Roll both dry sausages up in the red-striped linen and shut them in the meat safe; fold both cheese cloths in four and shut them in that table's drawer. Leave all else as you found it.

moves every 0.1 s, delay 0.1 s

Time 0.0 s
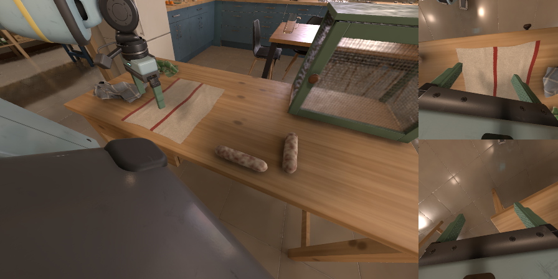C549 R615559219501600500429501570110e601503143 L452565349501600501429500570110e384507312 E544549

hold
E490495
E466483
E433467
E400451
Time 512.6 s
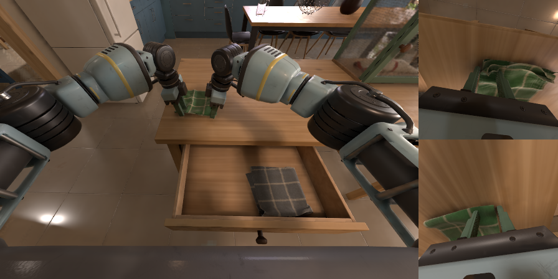C552 R503597360484598510490509401033e564545297 L472595363518598507510492599033e419545296 E500552

R500502504500500500495 L500503504500500500495
R500502504 L500503504
R500501503500500500495 L500503504501500500495
R500502503 L501503504
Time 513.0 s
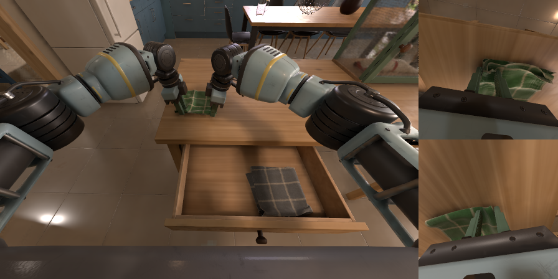C552 R503597361484598510490509401023e562545297 L472595364518598506510492599024e420545296 E500552

R500502503500500500495 L500503503500500500494
R500502503 L500503503
R500502503500500500495 L500503503500500500495
R500502503 L500503503
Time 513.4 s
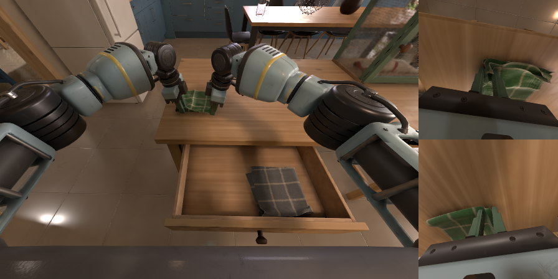C552 R503597362484598510490509401014e561545297 L472595365518598507510491599015e421545297 E500552

R501502503500500500496 L500503503500500500495
R501502503 L500503503
R501502504500500500497 L500503503500500500496
L500503503
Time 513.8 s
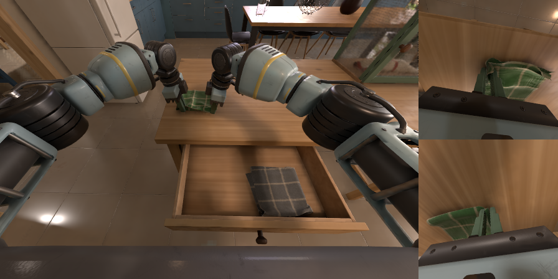C552 R503597363483598511490509401006e561545297 L472595366518598507510491599007e422545297 E500552

R501502503 L499504503
R501502503 L499503503
R501502503 L499503503
hold
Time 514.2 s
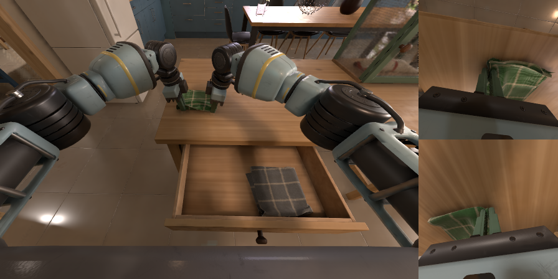C552 R503597364483598511490509401006e559545297 L473595367518598507510491599007e424545297 E500552

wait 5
R501501501 L499502501
R501499501499500499500 L499500501
R501497500 L500499500
R501496500 L500497500499499500500
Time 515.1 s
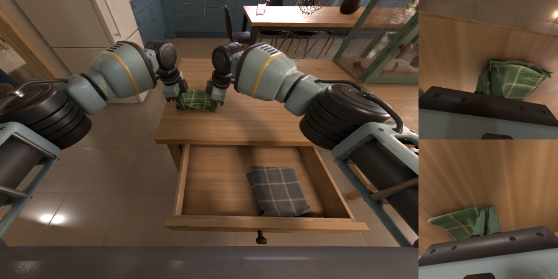C552 R503597364483598510490509401006e559545297 L472595367518598507510491599006e424544297 E500552

R501494500 L500495500
R500492499501499499500 L500493499500499500495
R500491498501499499495 L500491499501500500500e495492499
R500489498502500500500 L500489498502500500500
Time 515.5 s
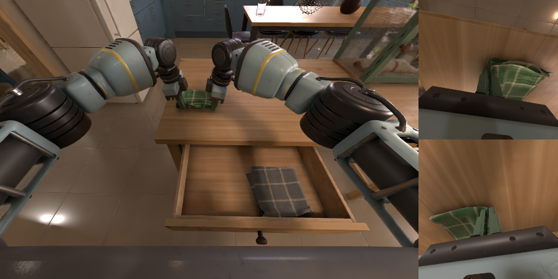C552 R503594364484598510491509401006e559543297 L472593367518598507509492599003e424543297 E500552

R500487497502500500500e509491500 L500487497503500500500
R500486496503500500500e510490501 L500486496503500500500
R501485496503500500500 L500485495503500500500
R500489496502500500500 L500489496503500500500
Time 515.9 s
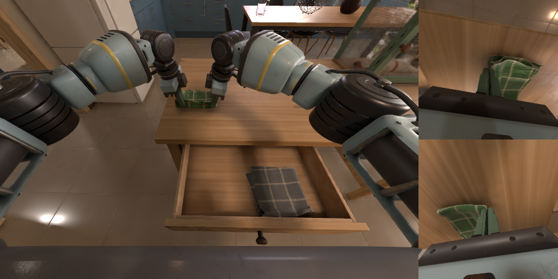C552 R503589363484598514491513401003e563540297 L473588366518598511509488599003e420540296 E500552

R500493498501500499500 L500493497
R500496499501500499500
hold
L500500500
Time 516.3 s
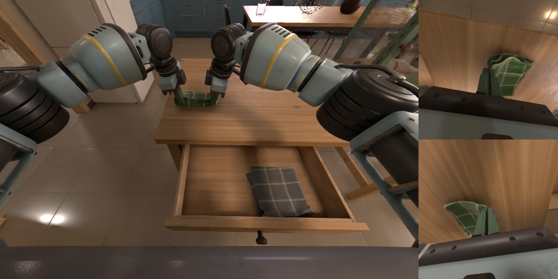C552 R503585362485597516491515402003e565538297 L473584364518597513509485599003e417539296 E500552

hold
hold
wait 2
R500501499
hold
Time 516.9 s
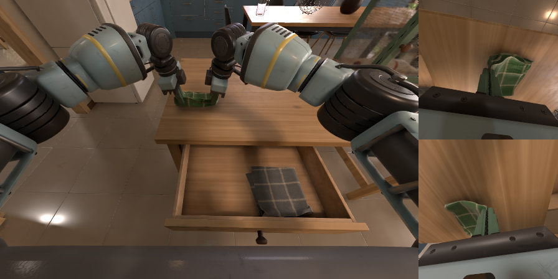C552 R503585362485597517491515402003e565538297 L473584364518597513509485599003e417539296 E500552

hold
hold
R501498500 L500498499
R501496499 L500496499
R500493498500499500500 L500493498
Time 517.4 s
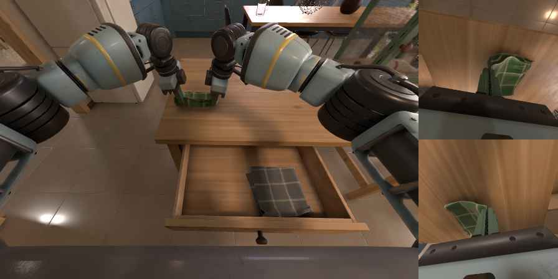C552 R503585361485597517491515402003e565538297 L473584364518597513509485599003e417539296 E500552

R500491497 L499491497500499500500
R500487497 L499487496
R500484496 L500485495500499499500
R501482495499499500500 L500482494
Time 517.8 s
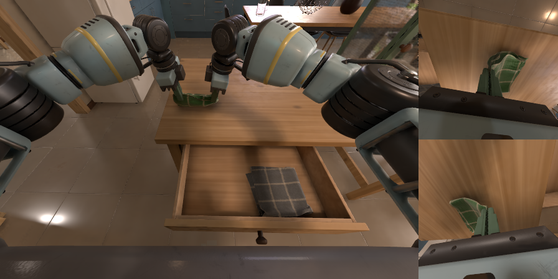C552 R503580360485597516492515402003e566536297 L473579363518597513508485599003e416537295 E500552

R501480494 L500480494500499500500
R501479494499499501500 L500479493
R501479494 L500480492499499500500
R501479493499499500500e503486499 L500479492499499500500e497487497
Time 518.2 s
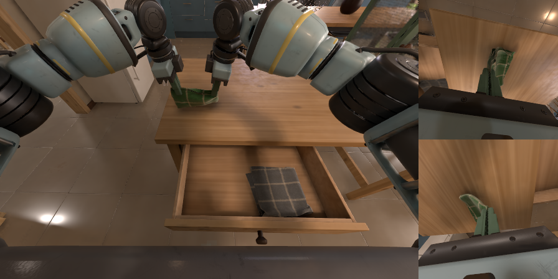C552 R503572358483597515493514401003e567533297 L473571360518597514507485599003e414534295 E500552

R501480492499498500500 L500479492499499500500e499486499
R501480492 L501480491499499500500e498489498
R502480491499499500500 L501481490498499500500e498489498
R502481490498499500500 L501482489498499500500e500490498
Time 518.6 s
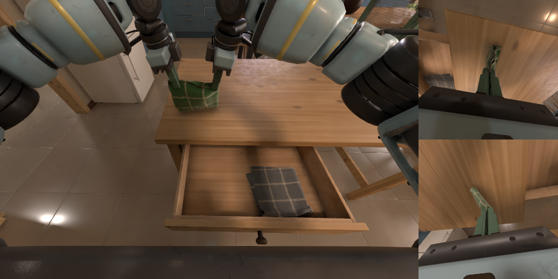C552 R504563354483598514495513401003e569527296 L473562356519598512505487599003e413528294 E500552

R502481489497499500500 L502481489498499500500
R503483488 L503482487498499500500
R505487486498499499500 L504486485
R506488485 L505489484499499501500
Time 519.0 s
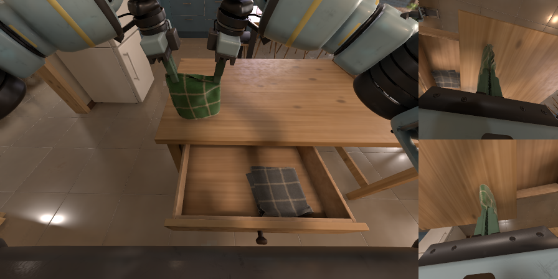C552 R505555349483598511496511401003e570524295 L474554350519598510504489599003e413524293 E500552

R507490483499499500500 L507491483
R509494481499499500500 L509493481499500500500
R510496479 L510495479498500500500
R511498477499500500500 L510498477
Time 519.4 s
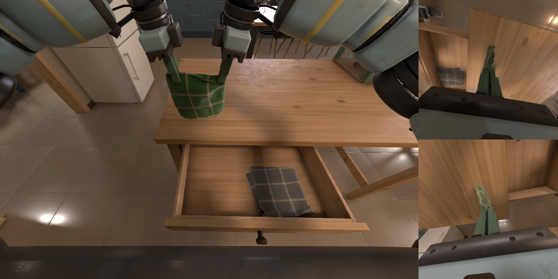C552 R508552342483598510497509400003e576522294 L477551343518598509503491600003e411523292 E500552

R512500476499500500500 L511499476
R512501476 L512500476e496498498
R512500477e520500494 L512500477e497497498
R512500477e519498493 L512500477e499496499
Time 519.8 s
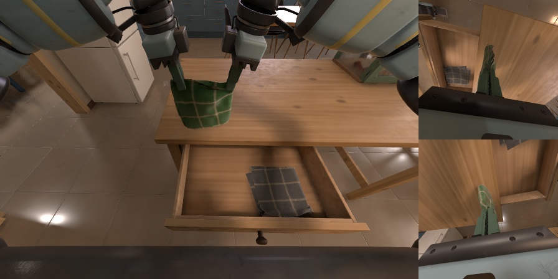C552 R513551332482598509497509400003e585524292 L482550332518598508503491600003e410522292 E500552

R512500476499499500500 L512500476499499500500
R512500476498499500500 L511500476
R512500477 L511500477
R511500479 L510500479
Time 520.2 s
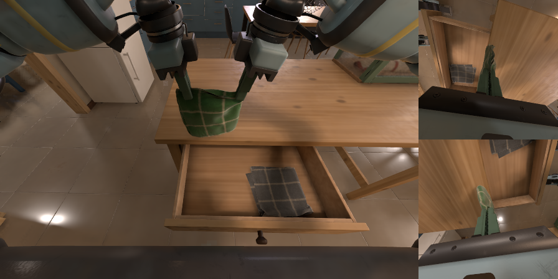C552 R518551322482598508498508400003e594524289 L487550322518598507502492600003e409521291 E500552

R510500482 L509499481
R508500485 L508499484
R506501488 L506500488
R504500491 L504500492
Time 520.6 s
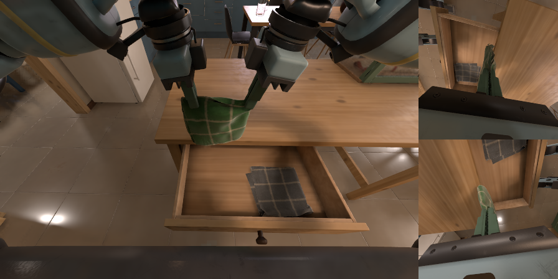C552 R522551314482598508498508400003e600525287 L491550314518598507502492600003e410521292 E500552

R503500494 L503500494
hold
hold
hold
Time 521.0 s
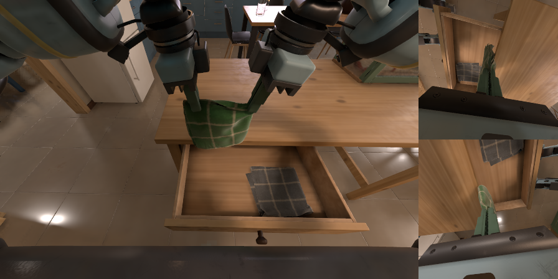C552 R523551312482598508498507400003e601525286 L492550312518598507502492600003e411520292 E500552

hold
hold
hold
hold
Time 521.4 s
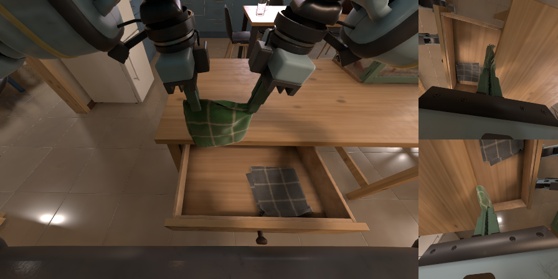C552 R523551312482598507498507400003e601525286 L492550312518598507502492600003e411520292 E500552

hold
hold
hold
hold
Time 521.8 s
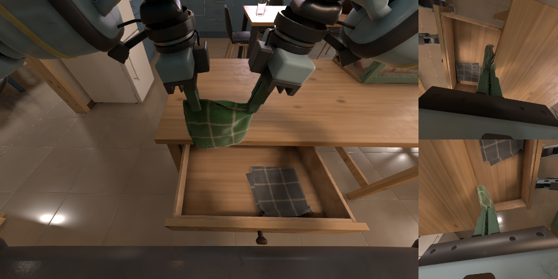C552 R523551312482598508498507400003e601525286 L492550312518598507502492600003e411520292 E500552

hold
hold
hold
hold
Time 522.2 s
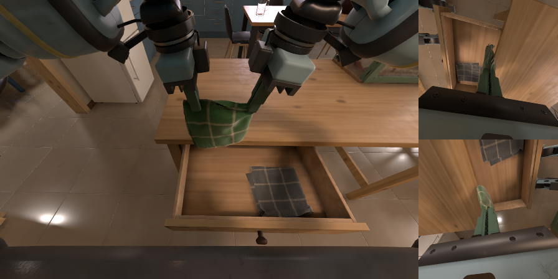C552 R523551312482598508498507400003e601525286 L492550312518598507502492600003e411520292 E500552

hold
R500501499 L500501500
R500503498 L500503499
R500506497 L500506499499500500500
R500508497499500499500 L500508499
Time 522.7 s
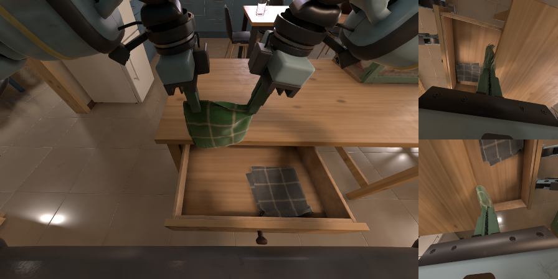C552 R523552312482598508498507400003e601525286 L492551312518598507502493600003e411521292 E500552

R500511496 L500511498
R500514496e505503498 L500514498
R501517497500501500500 L500517499
R500519498 L500519499e496506500
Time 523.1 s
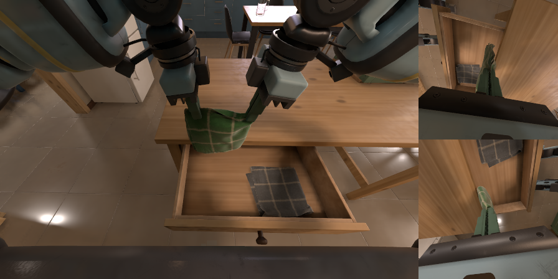C552 R523557310483598507498507400003e602527286 L492557312518598506502493600003e410523292 E500552

R500521499 L500521499
R500521500 L500522500500501500500
R500522502 L500522501
R500521504 L500521504
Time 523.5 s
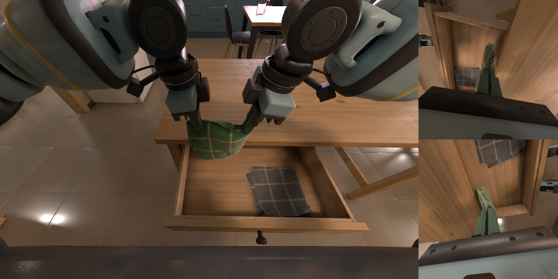C552 R523567310483598507497507400003e604531285 L492566312518598506503493600003e409528292 E500552

R501520507 L500520506
R500519509 L499520508
R500519509 L499520508
R500518510 L500520508
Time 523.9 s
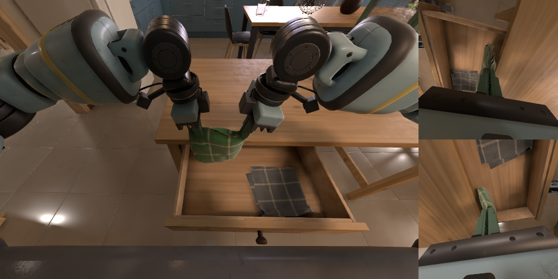C552 R523576313483598507497506400003e604536286 L492575314518598506503494600003e409533293 E500552

R500518508 L500519506
R500518505 L500518504
R500517501 L500517501
R500515498 L500516497e499505500
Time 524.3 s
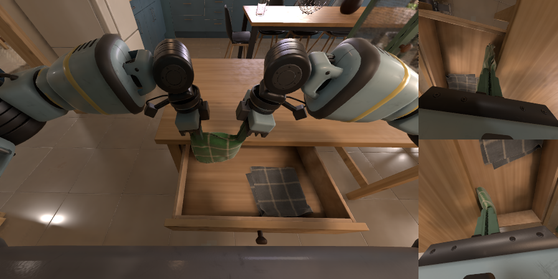C552 R523583316483598507497507400003e604541286 L492583317518598506503493600003e409538293 E500552

R500514494501500500500e504504498 L500515493501500500500
R501513491 L500513491
R501511489502500500500 L500511489502500500500
R500512487 L500511487
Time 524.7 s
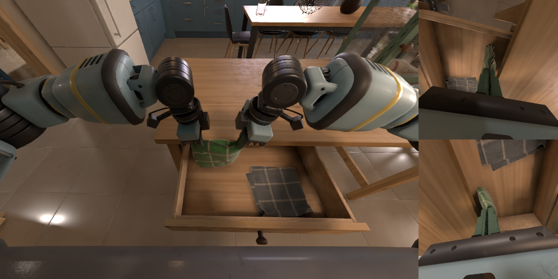C552 R523589313483598508497508400003e605543285 L492589314518598507503492600003e408540293 E500552

R500511486501500500500 L500511486501500500500
R501511486501500500500 L500511486
R501510485 L500510486501500500500
R500510485 L500510485
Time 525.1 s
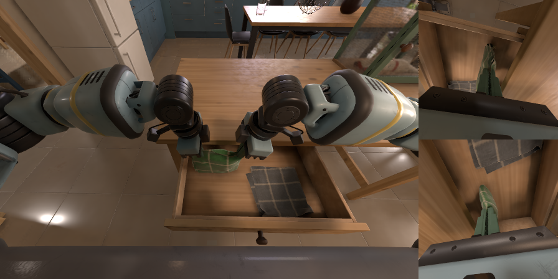C552 R523594307483598510497510401003e607545284 L492593308518598509503491600003e406542292 E500552

R500510485 L500510485
R501510486 L500510486
R501508488 L500508487
R501507489 L500507489
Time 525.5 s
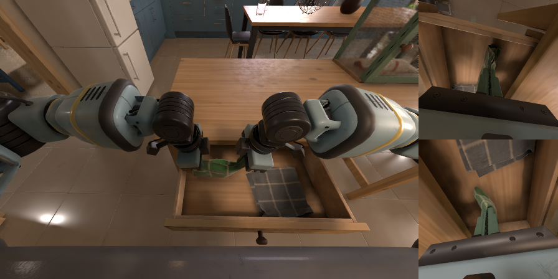C552 R523598301483598510497510401003e608548282 L493598301518598509503490599003e406545292 E500552

R500505492 L500505492
R500504495 L500503495
L500501498
hold
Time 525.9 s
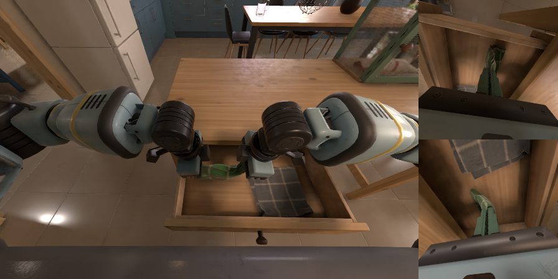C552 R523600298483598510497510401003e609549282 L493599299518598509503490599003e406546292 E500552

hold
L500500500
hold
R500500499
R500501498 L500502499
R500503497 L500503497
R500505494 L500505494
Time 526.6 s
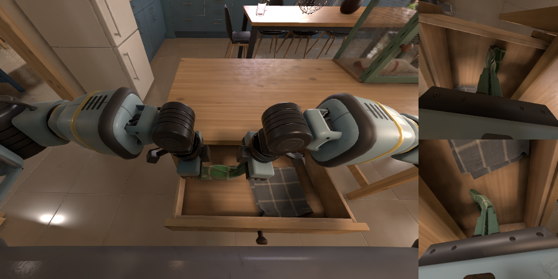C552 R523600297483598510497510401003e609550282 L493600298518598509503490599003e406547292 E500552

R501507492499500500500 L500507492499500500500e501500500
R501509489 L500509489
R500511488499500500500 L500510488499500500500
R500512487499500500500 L500511487
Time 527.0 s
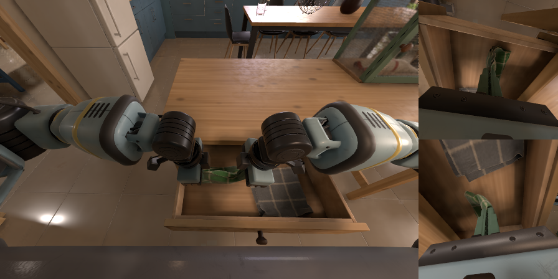C552 R523604293483598509497509400003e609552281 L493603294518598508503491600003e406547292 E500552

R501511487498499500500 L500511487499500501500
R501511487 L500511488498500501500
R501511489498500500500e501504498 L500511489498500500500
R501511490e499502499 L500511489498500500500
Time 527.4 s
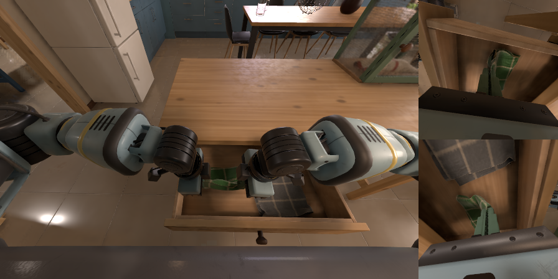C552 R523609288483598507498507400003e610555280 L493608289517598506503493600003e406551292 E500552

R500511491498500500500e499504499 L500510490498500500500
R501511491497500500500e500507498 L500510491498500500500
R501510491497500500500 L500510492497500500500
R501510492497500500500 L500510492
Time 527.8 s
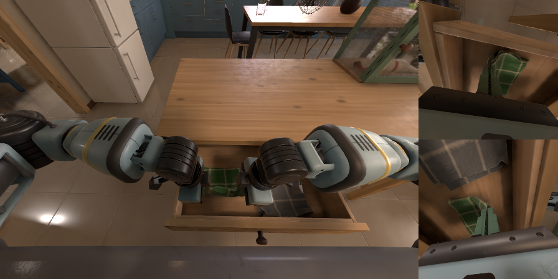C552 R524613284483598504498503400003e610557279 L493613285518598503503496600003e407554291 E500552

R500510492 L500509492498500500500
R500510492498500500500 L500509492497500500500
R500509493497500500500 L500509492497500501500
R501508494497500500500 L500508493497500501500
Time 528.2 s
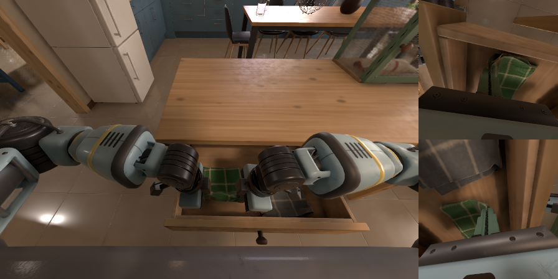C552 R523617281482598501498500400003e610560278 L493617282517598499503500600003e407557290 E500552

R501507494497500500500 L500507494497499500500
R500506495497500499500 L500506495
R500505496 L500505496498500500500
R500504497499500500500 L500503497
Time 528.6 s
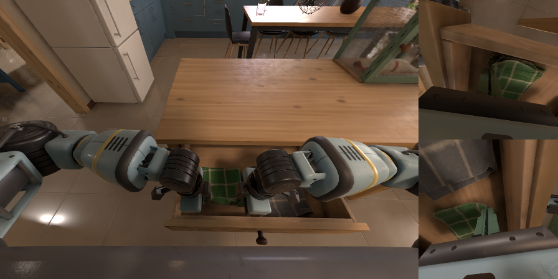C552 R524620278483598496498496400003e610562278 L493620279517598496502504600003e407560290 E500552

R501502498 L500502498499500500500
R501501499499500500500
hold
hold
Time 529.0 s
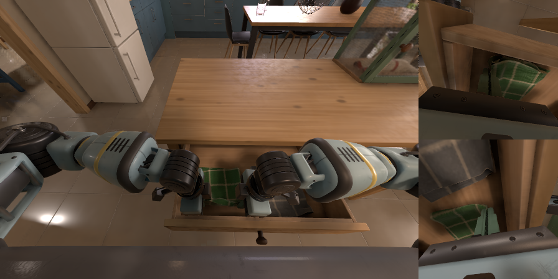C552 R524621278483598495497495400003e610562278 L493620278517598495502505600003e407560290 E500552

hold
R500500500500500500510 L500500500500500500510
R500500499500500500504 L499500500500500500505
L499500499500500500503
R499500499 L500500499
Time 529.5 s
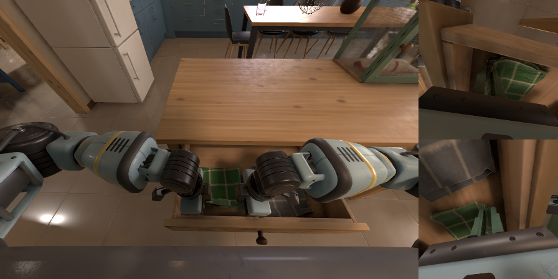C552 R524621277483598495497495400008e610562277 L493620278517598495502505600006e407560290 E500552

R499501499500500500510 L500500499500500500510
L500500499
R500500499500500500510 L500500499499500500505
R500500498 L500500499
